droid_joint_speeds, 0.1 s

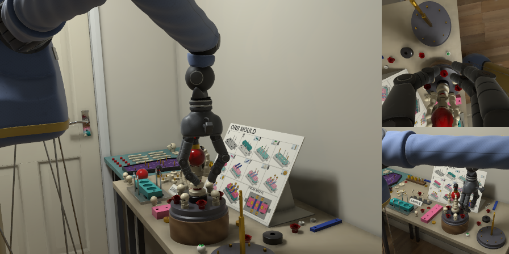R joints 118 78 -134 133 -75 -6 -25, 469 -474 209, -2 -1 -100, -97 22 2, 23, tips 0 -24 176, 15 22 178, -15 22 178. Torso joints 838. Base. Camera 50 -1443 505, 37 92 -15, 92 -38 -5

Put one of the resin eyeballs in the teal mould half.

[-0.42, -0.07, -0.18, -0.16, 0.47, -0.36, -0.19, 0.85, 0.000, 0.000, 0.000, 0.000, 0.000, 0.000, 0.000, 0.000, 0.000, -0.001, 0.000, 0.000, 0.00]
